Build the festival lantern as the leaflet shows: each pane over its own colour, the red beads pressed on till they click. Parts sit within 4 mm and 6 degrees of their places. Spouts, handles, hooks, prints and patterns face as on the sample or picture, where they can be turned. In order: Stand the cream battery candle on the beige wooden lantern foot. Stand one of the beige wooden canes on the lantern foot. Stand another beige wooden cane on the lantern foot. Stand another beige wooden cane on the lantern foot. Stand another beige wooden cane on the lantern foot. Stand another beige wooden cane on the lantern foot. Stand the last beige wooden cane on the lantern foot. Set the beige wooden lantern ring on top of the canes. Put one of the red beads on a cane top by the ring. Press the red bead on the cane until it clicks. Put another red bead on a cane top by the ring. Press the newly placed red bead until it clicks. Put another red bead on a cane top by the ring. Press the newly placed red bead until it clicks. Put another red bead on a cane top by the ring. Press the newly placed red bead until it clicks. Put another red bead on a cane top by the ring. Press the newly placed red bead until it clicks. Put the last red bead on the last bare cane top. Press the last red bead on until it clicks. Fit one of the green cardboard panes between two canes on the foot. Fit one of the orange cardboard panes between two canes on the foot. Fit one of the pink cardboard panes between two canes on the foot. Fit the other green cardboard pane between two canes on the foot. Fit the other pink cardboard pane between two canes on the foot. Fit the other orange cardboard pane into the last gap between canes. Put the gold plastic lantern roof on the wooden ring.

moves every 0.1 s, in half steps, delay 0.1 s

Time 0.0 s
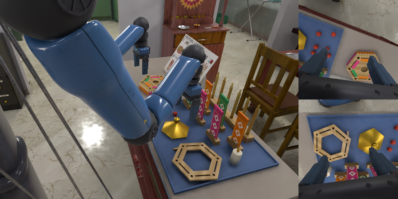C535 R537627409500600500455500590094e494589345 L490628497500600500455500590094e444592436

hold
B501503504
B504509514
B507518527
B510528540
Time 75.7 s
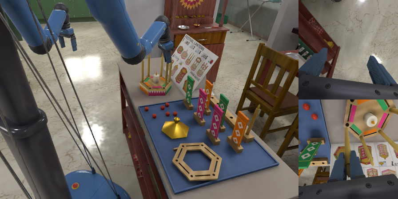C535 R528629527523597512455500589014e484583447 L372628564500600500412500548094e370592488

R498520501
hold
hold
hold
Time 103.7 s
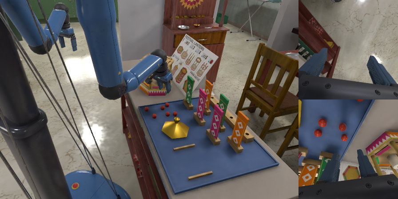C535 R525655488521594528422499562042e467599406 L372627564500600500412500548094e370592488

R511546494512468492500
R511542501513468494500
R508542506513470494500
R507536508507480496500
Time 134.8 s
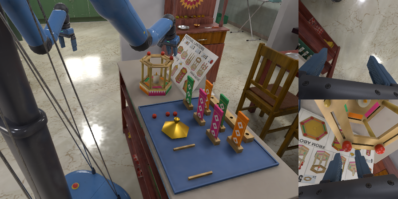C535 R538626550522592533417500555032e490572458 L372628564500600500412500548094e370592488

hold
hold
hold
hold
hold
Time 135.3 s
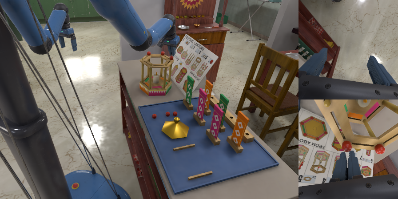C535 R538626550522592533417500555001e490572458 L372627564500600500412500548094e370592488

hold
R499504498
R499510498
R499516498
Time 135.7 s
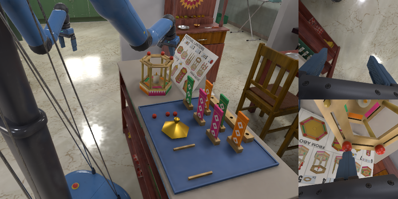C535 R538626550522592534417500555000e490572458 L372627564500600500412500548094e370592488

R499522498
R499528496
R499534496
hold
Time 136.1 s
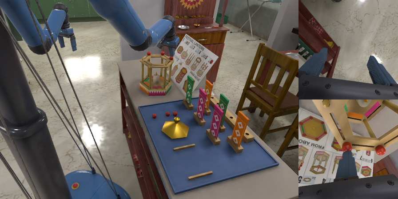C535 R538627550523591535417500555000e490572458 L372627563500600500412500548094e370592488

hold
R501534496
hold
R501532496
R499520496
R499506496
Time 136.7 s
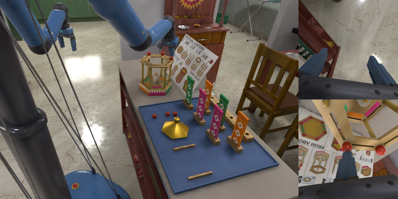C535 R538627550523591535417500555000e490573458 L372627563500600500412500548094e370592488

R500490494497502503500
R501476483497506503500
R497476453494512506500
R491490421489518510540
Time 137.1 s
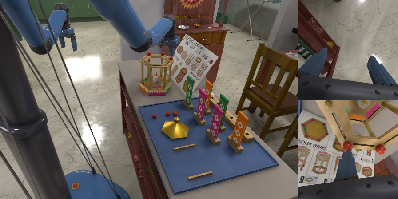C535 R538625548522592532418500557000e490574457 L373628564500600500412500548094e370592488

R489510401487522511540
R491524394487522511540
R492540397487518511540
R492552404489516510533
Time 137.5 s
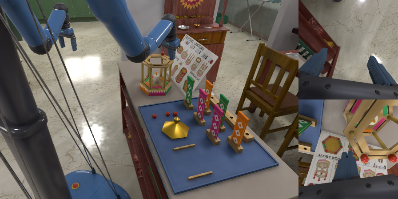C535 R536625531520595522426499567002e488582446 L372627564500600500412500548094e370592488

R491558406491516511500
R490558404491514511500
R489558407490514509500
R490560409490514509500
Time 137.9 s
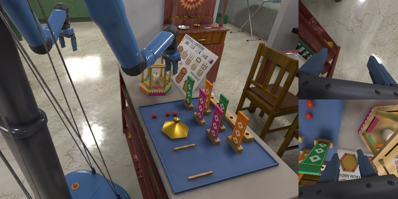C535 R534638507513598512436499577042e484590433 L373628564500600500412500548094e370592488

R489564413492514509500
R490568417492516509500
R489572420494516508500
R489572421494516508500
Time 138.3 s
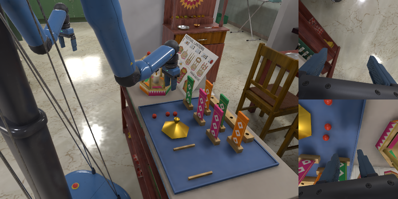C535 R531652488507600505445500583042e479595421 L372627564500600500412500548094e370592488

R489570428494514508500
R491566438496512508500
R493552460497508505500
R499534484
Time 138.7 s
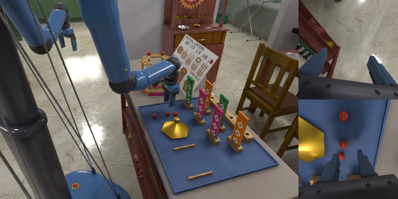C535 R529668472501600501454500589042e475598413 L372627564500600500412500548094e370592488

R501518496
hold
hold
hold
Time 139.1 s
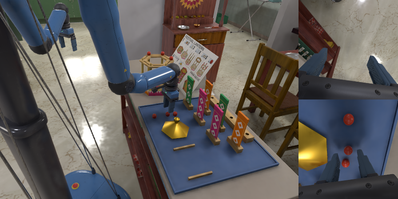C535 R529673470500600500456500590042e475598413 L372627564500600500412500548094e370592488

R500508500
R500520500
R500534500
R500542500
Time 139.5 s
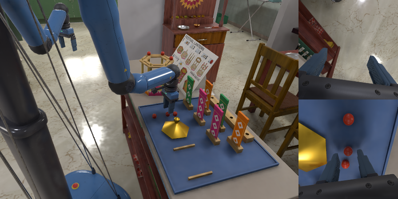C535 R529675470500600500455500590042e476597413 L372627564500600500412500548094e370592488

R500536500
R500524500
R497512499
hold
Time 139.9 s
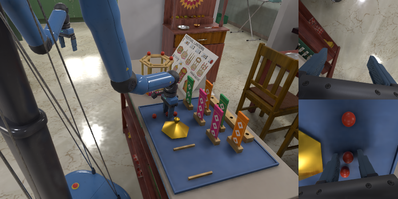C535 R529682470500600500455500590042e477597415 L372627564500600500412500548094e370592488

hold
R500500500500500500476
hold
hold
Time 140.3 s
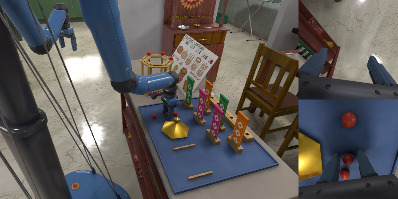C535 R529683470500600500455500590042e477597415 L372627564500600500412500548094e370592488

hold
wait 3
R500498500500500500495
hold
hold
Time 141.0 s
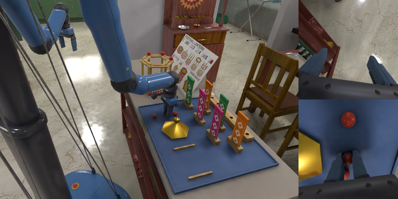C535 R529683470500600500455500590022e477597415 L372627564500600500412500548094e370592488

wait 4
R500486500
R499466503
R491442518
R482426535
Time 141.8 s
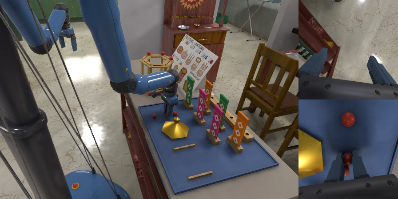C535 R529679470500600500455500590022e476597414 L372627564500600500412500548094e370592488

R477418552
R472418564
R468420571
R466424572
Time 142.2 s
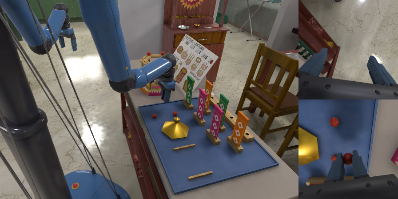C535 R524662481501600500455500589022e476597417 L372627564500600500412500548094e370592488

R466426572
R466426572
R464426572
R463428575
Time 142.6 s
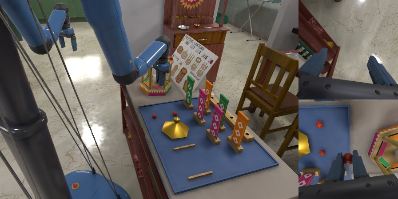C535 R516645497500600500455500590022e478594427 L372627564500600500412500548094e370592488

R464432577
R463436579
R458444585
R455456588
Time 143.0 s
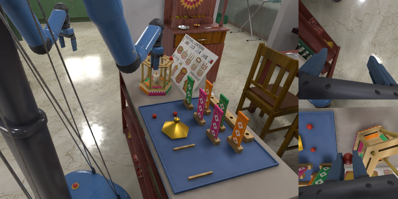C535 R508630514500600500456500590022e479588441 L372627564500600500412500548094e370592488

R451468589
R449482590
R452496580
R460510565
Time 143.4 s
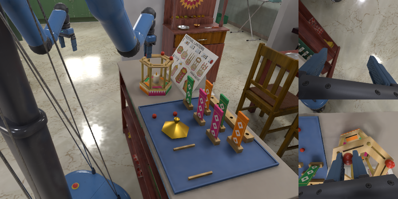C535 R497623534500600500455501590022e478577457 L372627564500600500412500548094e370592488

R476522541
R491528518
R499520503
hold
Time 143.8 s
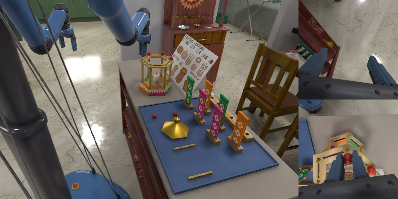C535 R491627544500600500455500590022e476570465 L372628564500600500412500548094e370592488

hold
hold
R499502498
R497504499
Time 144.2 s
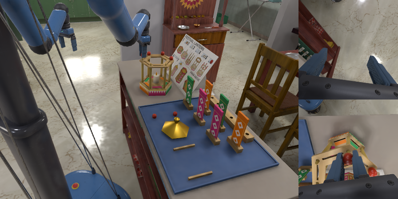C535 R491628544500600500455500590022e476570465 L372627564500600500412500548094e370592488

R497508499
R499510498
R499512498
R500514500
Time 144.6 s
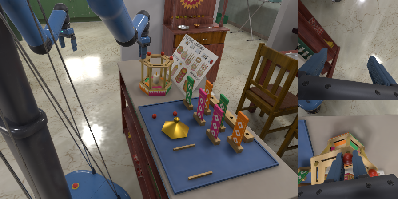C535 R491630543500600500455500590022e476571465 L372628564500600500412500548094e370592488

R500514500
R500512500500500500510
R500508500
R500502500
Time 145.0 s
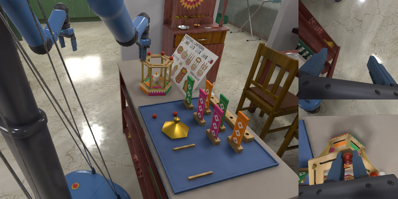C535 R491633543500600500455500590022e476570465 L372627564500600500412500548094e370592488

hold
R499498498
R499488498
R500476500
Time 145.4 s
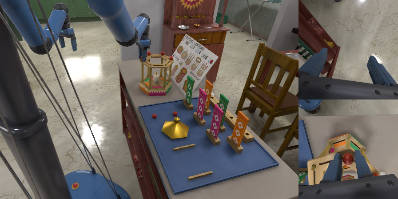C535 R491633543500600500455500590032e476570465 L372627564500600500412500548094e370592488

R500470500
R500472500
R499484498
hold
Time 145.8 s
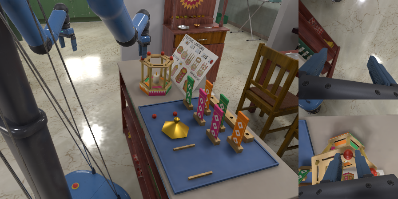C535 R491628543500600500455500590032e476571465 L372628564500600500412500548094e370592488

hold
R500500500500500500468
hold
hold
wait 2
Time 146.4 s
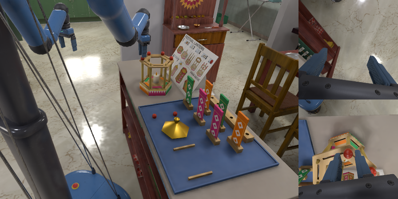C535 R491627543500600500455500590027e476571465 L372627564500600500412500548094e370592488

hold
hold
hold
hold
R500504500
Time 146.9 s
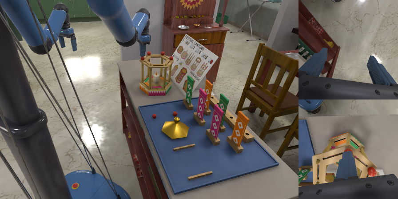C535 R491627543500600500455500590000e476571465 L372627564500600500412500548094e370592488

R500510500
R499514498
R499522496
R501528496
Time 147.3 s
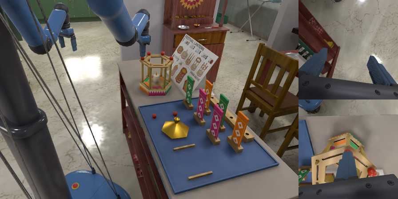C535 R491628544500600501455499590000e476570465 L372627564500600500412500548094e370592488

R500534494
hold
hold
hold
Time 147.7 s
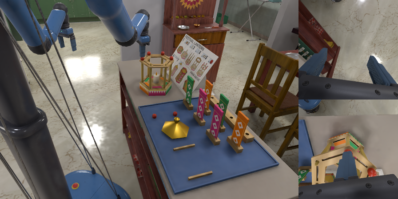C535 R491628543501600502455499590000e476570465 L372627563500600500412500548094e370592488

R501520497
R501506496
R502490493
R508474487
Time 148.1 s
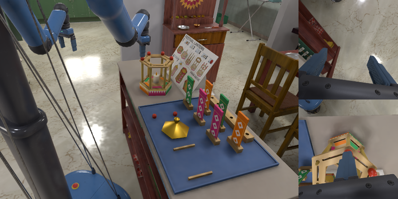C535 R491628543500600501455500590000e475571465 L372628564500600500412500548094e370592488

R524472465
R537486440
R548498421
R554506413500502500540
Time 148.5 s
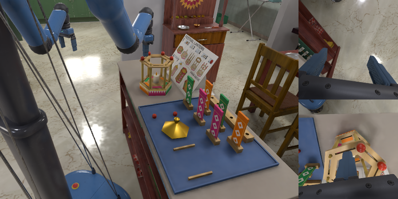C535 R497624534500600501455500589000e477576459 L372627564500600500412500548094e370592488

R556520413498502501540
R553534418498500501540
R550542421500500500538
R548548421
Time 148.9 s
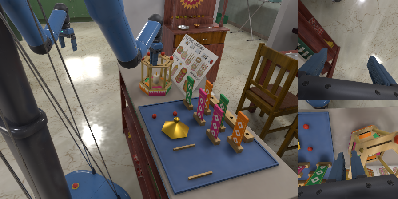C535 R509629515500600501456499590025e480586444 L373627564500600500412500548094e370592488

R546550422
R546552422497500499500
R548556426
R547562430
